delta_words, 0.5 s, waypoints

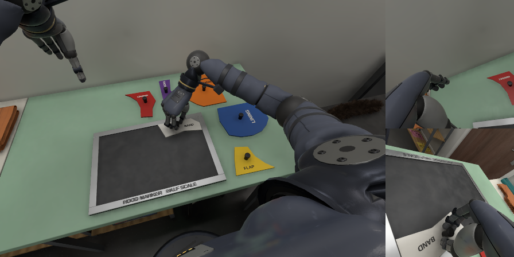R -54 535 414, -6 100 1, -67 -3 -74, 13, tips 15 32 124, 24 60 125, 6 61 125, -11 43 56, -22 41 51. L -291 282 406, 0 100 0, 53 0 -85, 96, tips 15 12 123, 21 -106 124, 4 -106 125, -13 -107 122, -28 -104 102. Camera 562, 0 81 59, 100 0 0

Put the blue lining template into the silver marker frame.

R up 29 tipright 2 open 12t500495500i500507500m500506500r500498506l500498505 L right 0
